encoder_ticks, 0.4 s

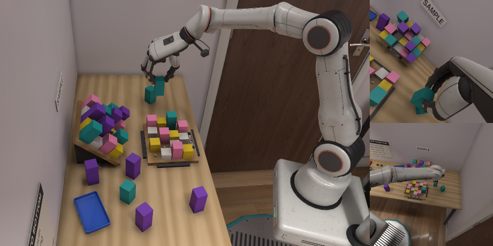R joints 32 23 89 25 50 -93, 682 -268 180, 9 -14 -99, 93 38 3, 30, tips 21 40 176, 34 91 178, 9 92 178, -14 60 80, -31 60 72. Torso joints 457. Base. Camera 453 772 892, 8 -75 -66, -97 -20 12
2411,2311,3062,2337,2621,988,30,21,40,176,34,91,178,9,92,178,-14,60,80,-31,60,72,457,0,0,2048

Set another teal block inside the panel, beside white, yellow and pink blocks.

2411,2311,3062,2336,2620,989,15,24,73,165,32,76,173,8,76,172,-14,60,80,-31,60,72,457,-42,94,2048
